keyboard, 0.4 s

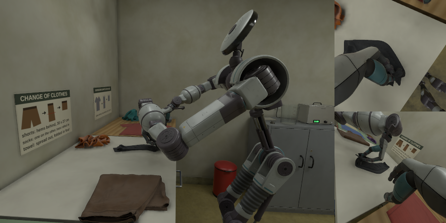R -46 347 1420, -25 94 -23, -71 -34 -62, 46, tips 22 25 153, 30 91 154, 6 91 154. L -62 394 1165, 60 72 -35, 62 -70 -37, 0, tips 23 -46 154, 32 -65 154, 6 -62 154. Base. Camera 1291, 0 16 99, 100 -2 0

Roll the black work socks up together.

R> x1 L> a18 f13 w9 k5 l8
